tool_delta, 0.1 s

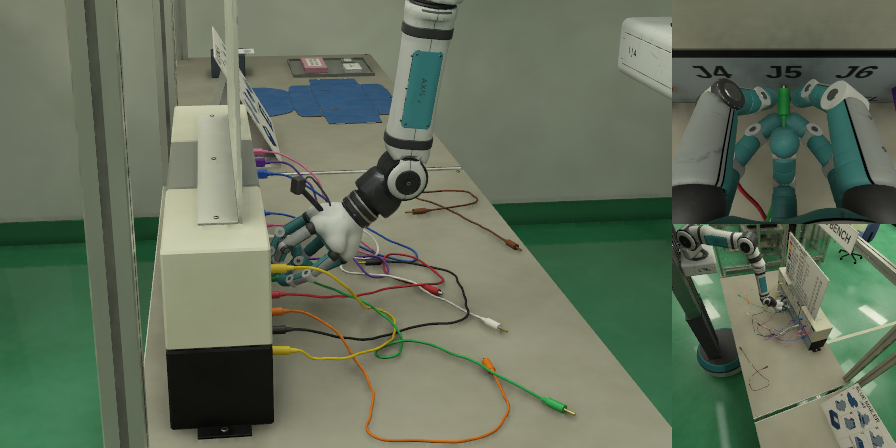R -84 649 1510, -75 65 -9, 45 61 65, 21, tips 0 -24 146, 23 -8 147, 4 9 145, 13 -17 93, -10 -1 145. Base. Camera 716, 0 35 94, 100 0 0

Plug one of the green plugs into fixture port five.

R505494505501501500485t500500500i499500500m494489493r500500500l512503493 B500500500
